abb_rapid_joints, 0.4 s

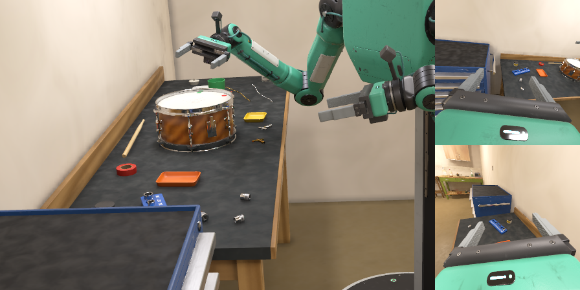R joints -11 37 35 128 -91 54 -44, 501 -405 332, 85 52 -11, 53 -81 25, 110. L joints 12 38 16 120 -94 65 -30, 570 326 345, 68 -70 -21, -72 -69 -4, 104. Torso joints 680. Camera 1454 1495 776, -44 -84 -32, -87 49 -8
T_ROB_R: MoveAbsJ [-10.7,37.2,35.4,128.0,-90.9,53.8,-44.3], vmax, fine, tool0;
T_ROB_R: g_MoveTo 110.0;
T_ROB_L: MoveAbsJ [11.9,38.1,16.2,119.9,-93.5,65.3,-30.1], vmax, fine, tool0;
T_ROB_L: g_MoveTo 103.7;
Set_torso [680.5];

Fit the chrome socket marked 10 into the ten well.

T_ROB_R: MoveAbsJ [-10.6,37.3,35.3,128.0,-90.9,53.8,-44.2], vmax, fine, tool0;
T_ROB_L: MoveAbsJ [13.5,40.3,4.7,126.4,-117.9,68.0,-8.1], vmax, fine, tool0;
T_ROB_L: g_MoveTo 32.7;
